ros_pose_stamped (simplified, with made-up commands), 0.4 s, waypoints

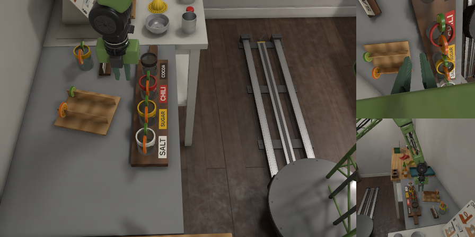R 835 -77 119, 0 0 -100, -100 -5 0, 20. Base. Camera 618 567 881, 4 -56 -83, -100 -9 1
pose: {position: {x: 0.8348, y: -0.0766, z: 0.1194}, orientation: {x: 0.724, y: -0.690, z: 0.001, w: 0.000}}
gripper: {position: 0.0200}
base: {forward: 0.0000, left: 0.0000, turn_left: 0.000}

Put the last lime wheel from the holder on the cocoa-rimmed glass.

pose: {position: {x: 0.9863, y: -0.0713, z: 0.0887}, orientation: {x: 0.680, y: -0.733, z: 0.002, w: -0.002}}
base: {forward: 0.0000, left: 0.0001, turn_left: 0.000}
